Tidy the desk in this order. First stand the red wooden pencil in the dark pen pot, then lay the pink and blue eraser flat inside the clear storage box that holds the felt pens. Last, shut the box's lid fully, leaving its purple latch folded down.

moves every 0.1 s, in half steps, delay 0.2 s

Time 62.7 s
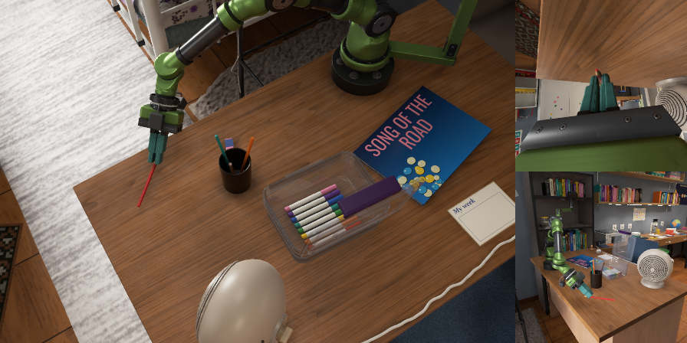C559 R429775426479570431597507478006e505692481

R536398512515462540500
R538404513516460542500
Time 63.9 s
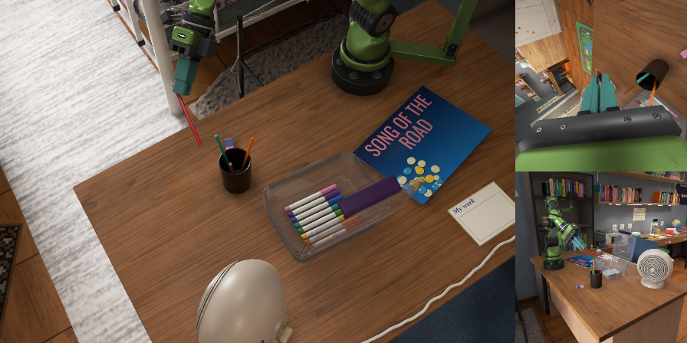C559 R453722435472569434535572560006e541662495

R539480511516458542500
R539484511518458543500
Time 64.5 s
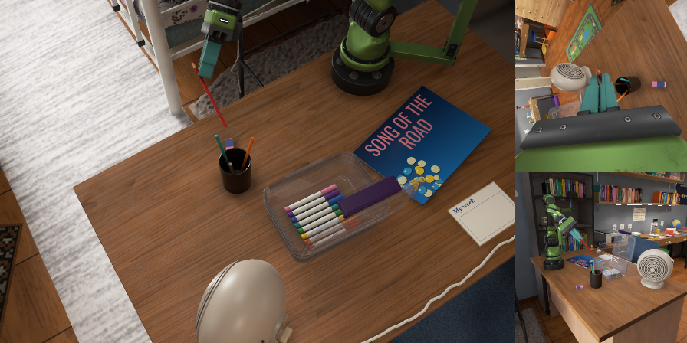C559 R466715440469566432469561573006e555659504

R540522514518458543500
R540534514517458545500
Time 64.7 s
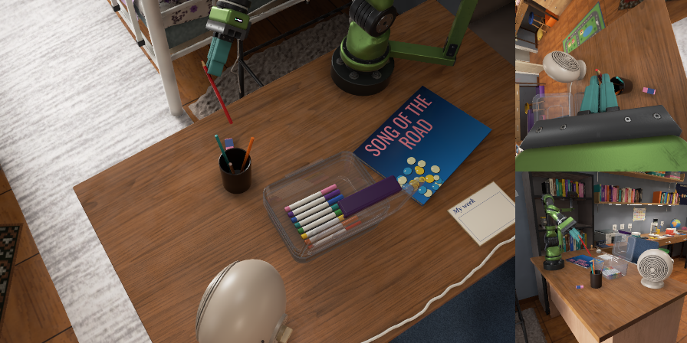C559 R470715441468565431449550570006e559659507

R537542510515460541500
R535546511515464537500
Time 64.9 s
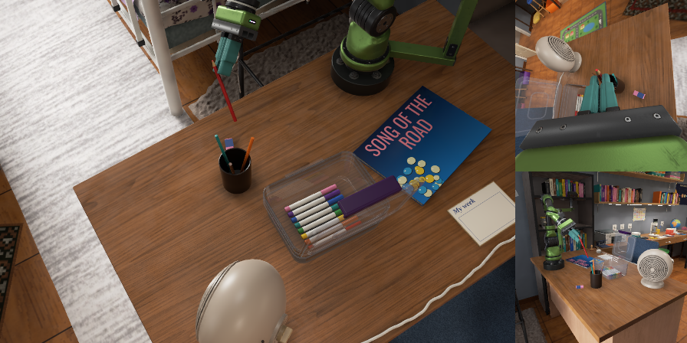C559 R474717443469564430432536564006e562658510

R527542509511472531500
R520534506509480523500
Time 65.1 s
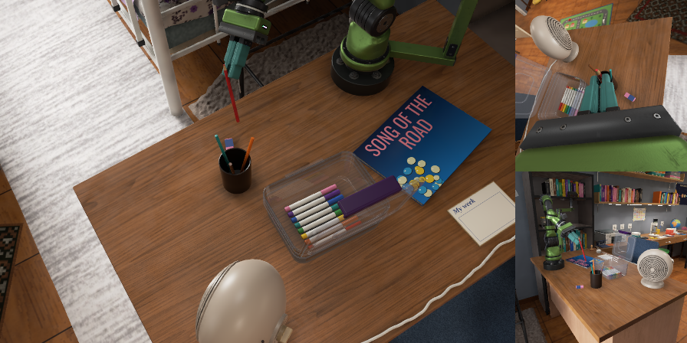C559 R479722444469563429419521554006e564659511

R512520504505488512500
hold
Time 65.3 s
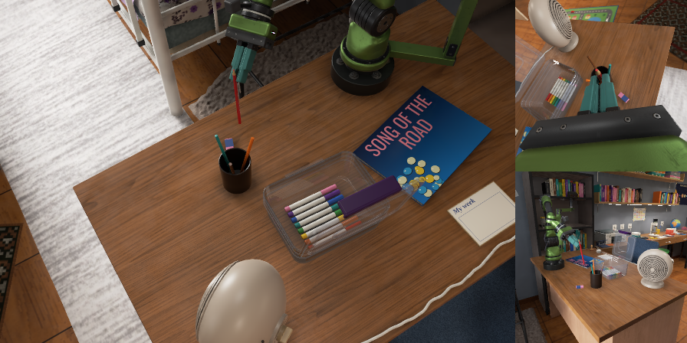C559 R482726445469562428411509546006e565659512

hold
hold
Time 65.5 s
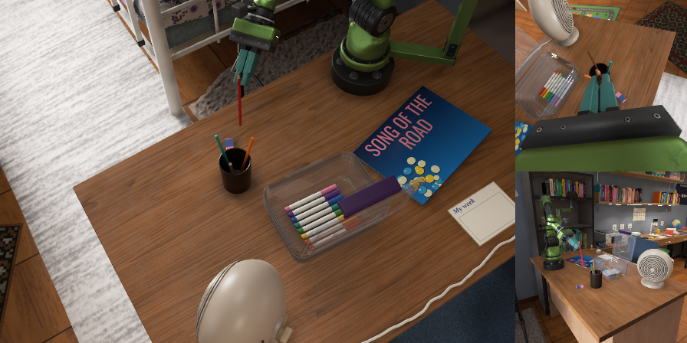C559 R483729445470562428409504541006e566659513

R497504489
R493506478499500502500
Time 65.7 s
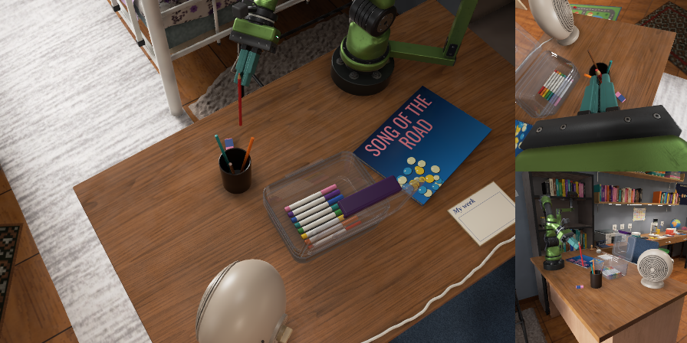C559 R483729445470562428409503541006e565659513

R492512464
R490516454497500501500
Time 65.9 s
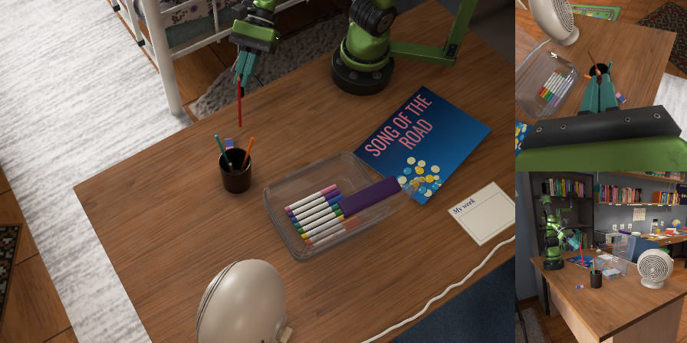C559 R483729444470562428409503541006e565659512

R489526452496500500500
R492536455496500500500
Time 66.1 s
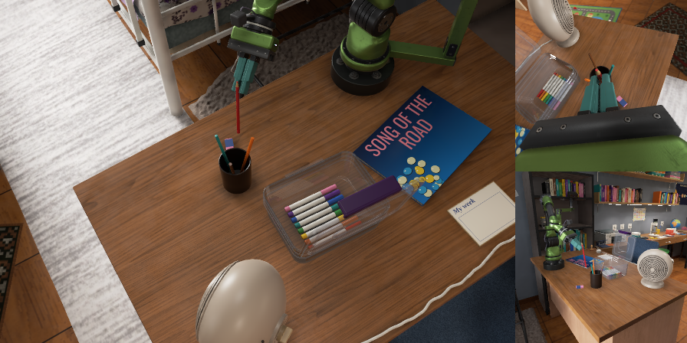C559 R482731440469562427409503541006e563658510

R494548468
R497558480
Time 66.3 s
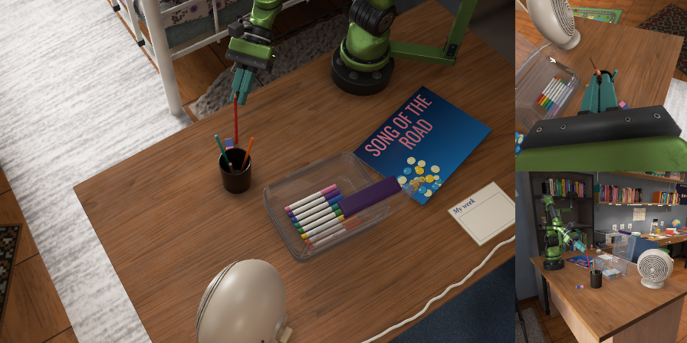C559 R481734435470560426409504541006e559659507

R498562487
R497564492501500498500
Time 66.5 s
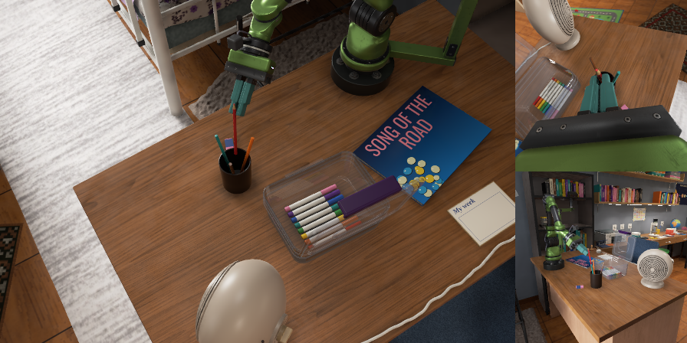C559 R480739431470560426409504541006e555659503

R498560495
R498554495503500499500
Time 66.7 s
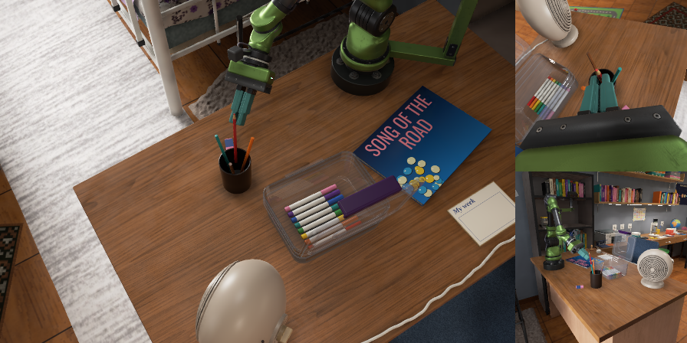C559 R480746430470560426409504541006e551660499

R500544496
R501532498e474508489
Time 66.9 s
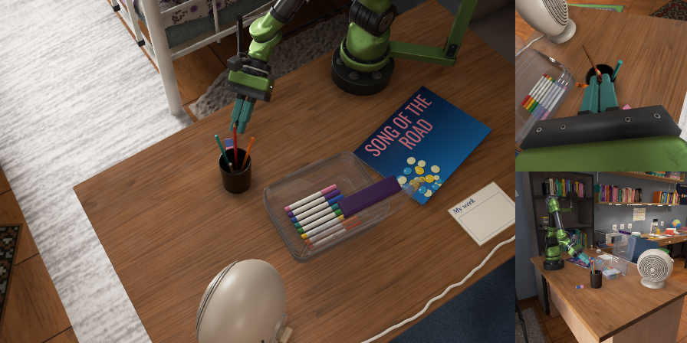C559 R480753430470561426409505541006e547661495

R500520500
R498512499
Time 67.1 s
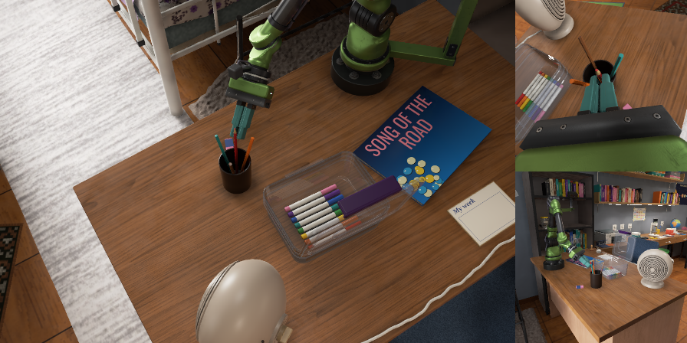C559 R480757429470561427409504541006e544662492

R501506498
R500502500
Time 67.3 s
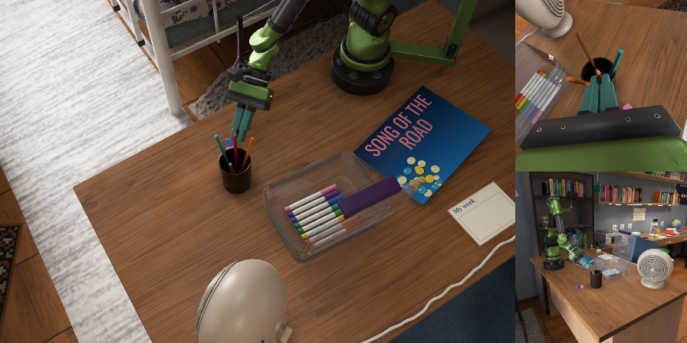C559 R480759429470561427409504541006e541663492

hold
hold
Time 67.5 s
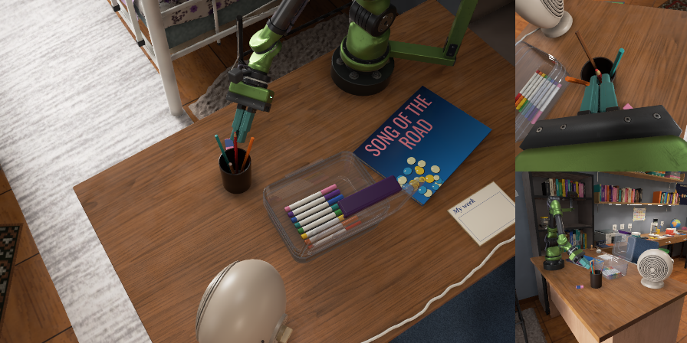C559 R480759429470561427409504541006e541663491

R500500500501500498514
hold
hold
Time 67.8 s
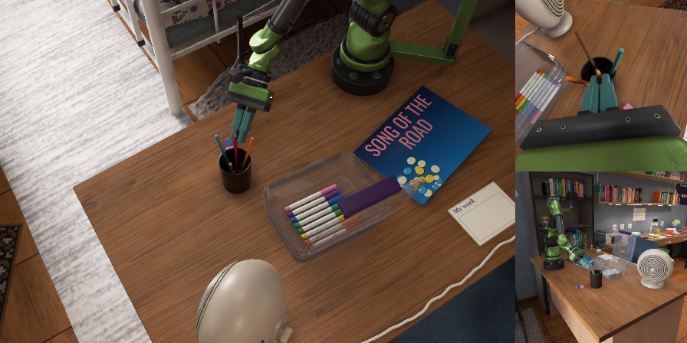C559 R480759429470561427409505541006e541663491

hold
hold
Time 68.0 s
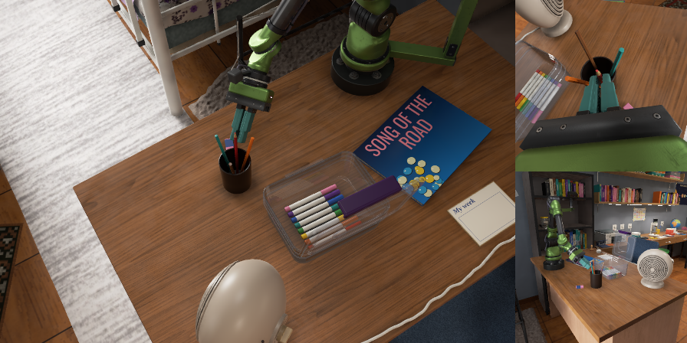C559 R480759429471562427409505541016e541663491

hold
R502494505
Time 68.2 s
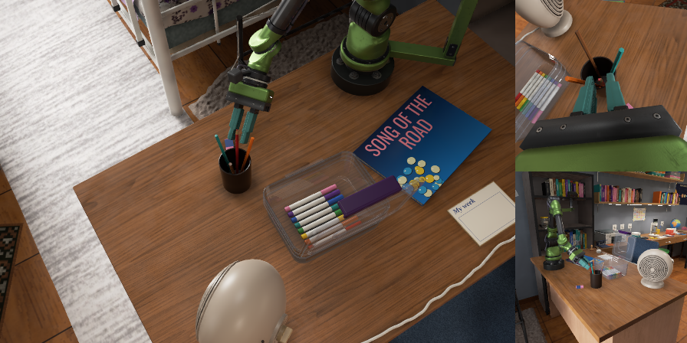C559 R480759429471562427409505541020e541663491

R505486512
R508476520
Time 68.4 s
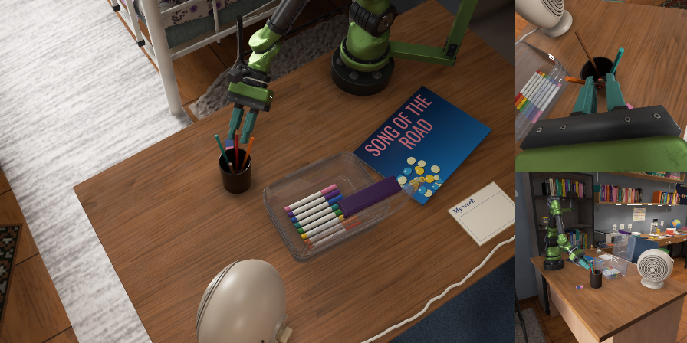C559 R480759429471562427409505541020e541663491

R510466528
R512464529
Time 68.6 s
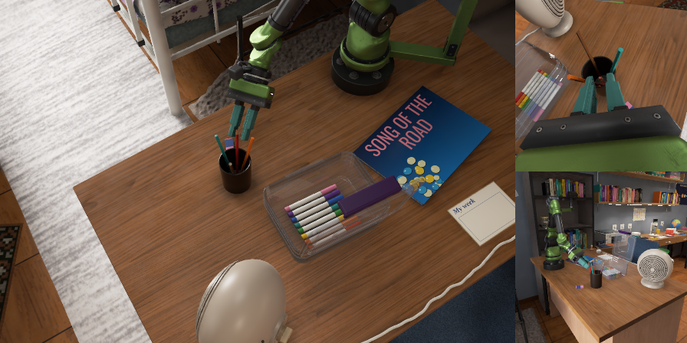C559 R480757431471562427409505541020e542663493

R510470523
R507480517
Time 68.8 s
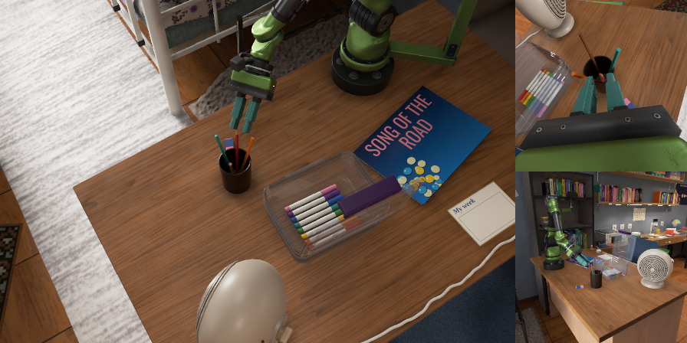C559 R481753434470562427409505541020e546661496

hold
hold
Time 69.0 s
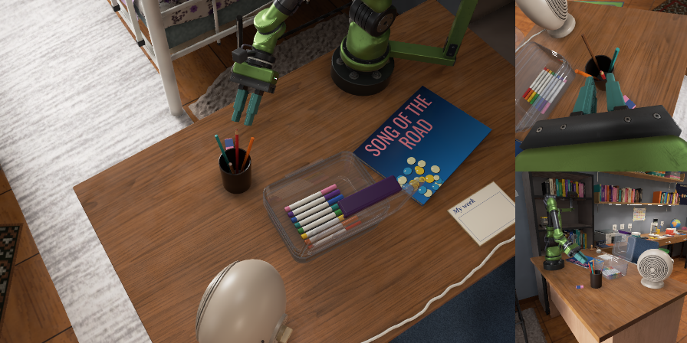C559 R483750436470562427409505541020e549660499

hold
hold
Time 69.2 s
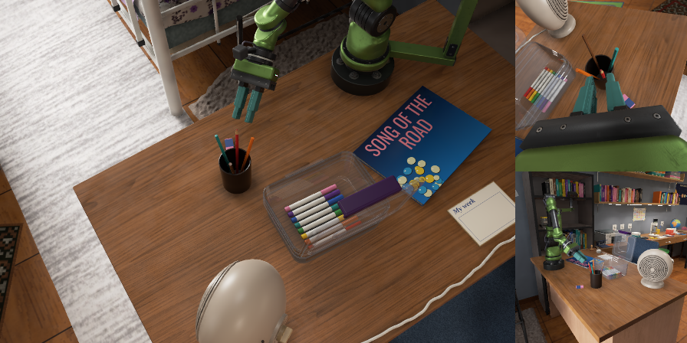C559 R483750437471562427409505541020e551660500

hold
Re503500490
hold
Re505500487
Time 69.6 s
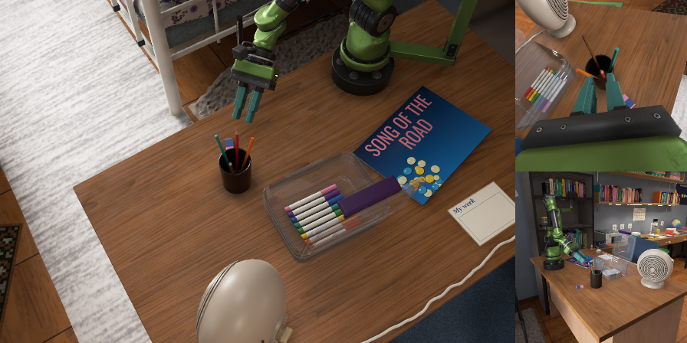C559 R483750437471562427409505541020e551660500

hold
Re506502485
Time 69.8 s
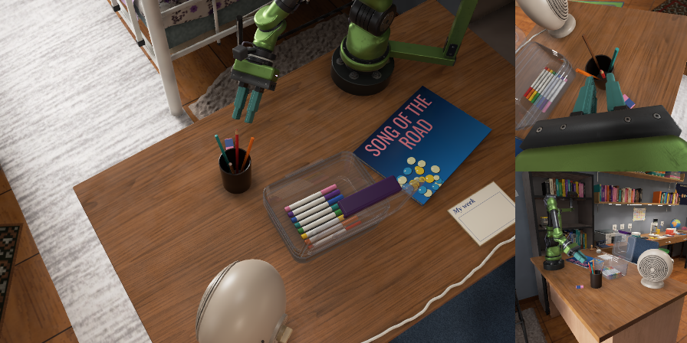C559 R483750437471562427409505541020e551660499

hold
Re507502481
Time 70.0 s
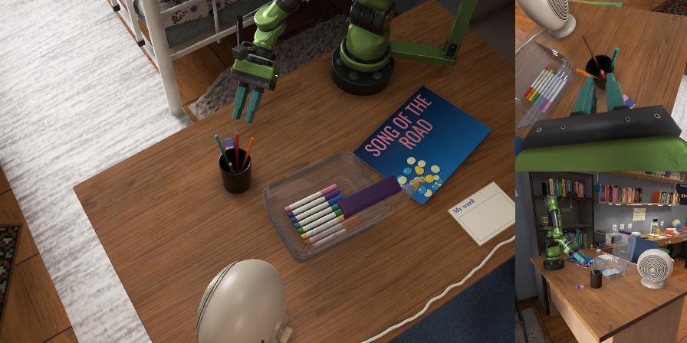C559 R483750437471562427409505541020e552660498

hold
Re508504477
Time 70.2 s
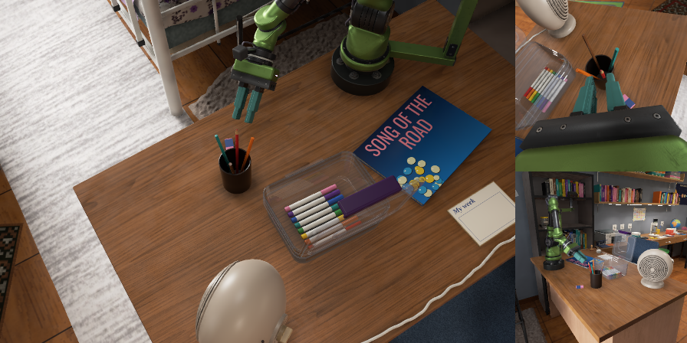C559 R483750437471562427409505541020e552660496

Re510504472
Re513506466
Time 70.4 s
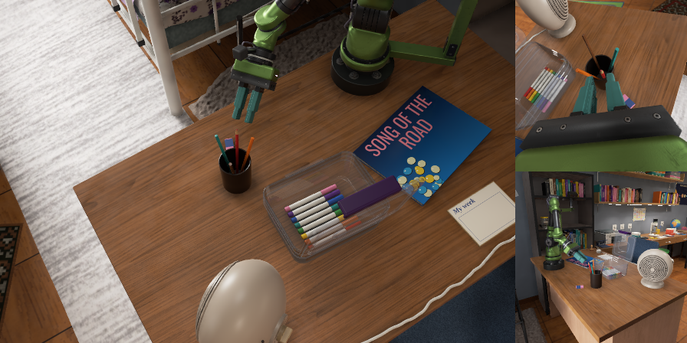C559 R483750437471562427409505541020e553660495

Re512508464
Re513510457
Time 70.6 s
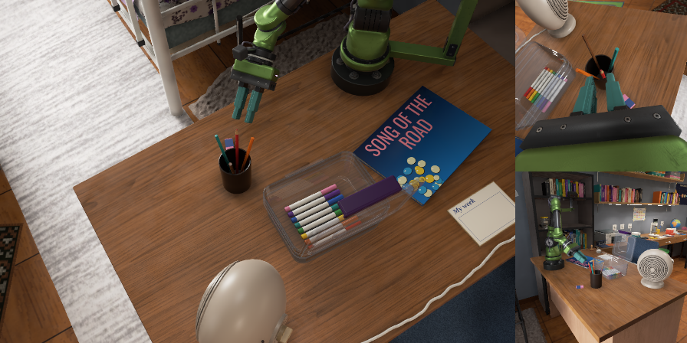C559 R483750437471562427409505541020e554661492

Re514514451
R497494501500502500537e519510467
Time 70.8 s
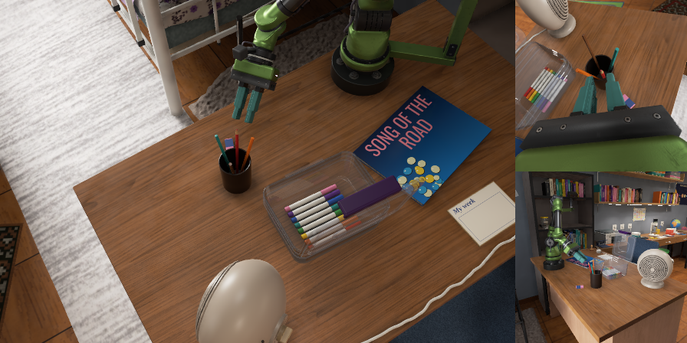C559 R483750437471562427409505541020e556661488

R496482503500508500500e521498502
R494472503500518500500e532490530
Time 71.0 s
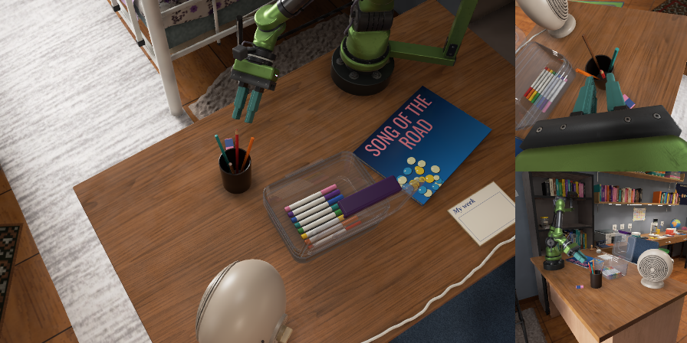C559 R483750437471562427409505541020e557663483

R490466506503528499500e550494517
R486468510504536497500e566508487
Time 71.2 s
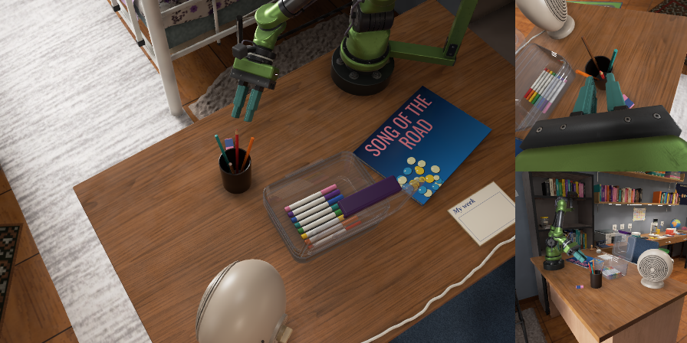C559 R482748437469562428410505543020e560663482

R482476513505546498500e576520458
R480492517505554498500
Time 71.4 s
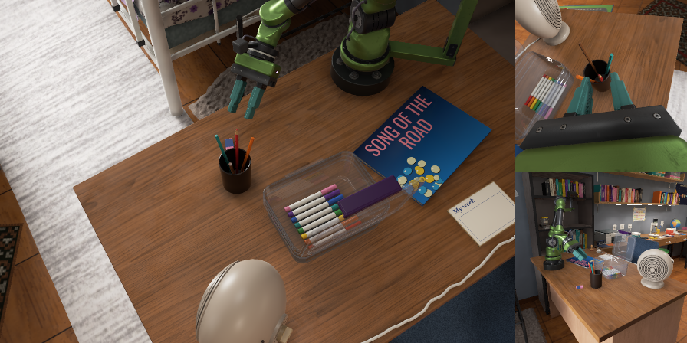C559 R481745438462563432415505552040e565662485

R479520518505558498500
R481550519505558498500
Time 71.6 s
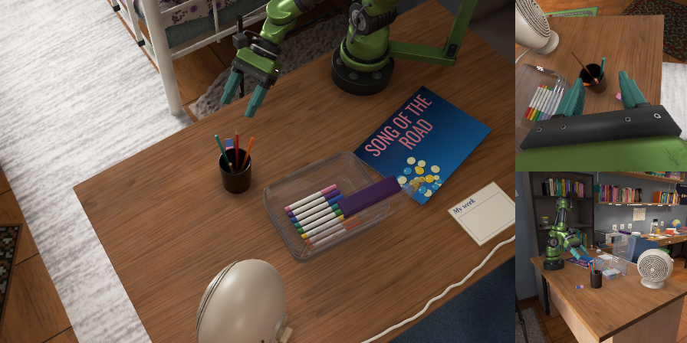C559 R479742439452564440424504565057e572664481

R484578519505556498500e513552414
R485594517505550498500e503568400
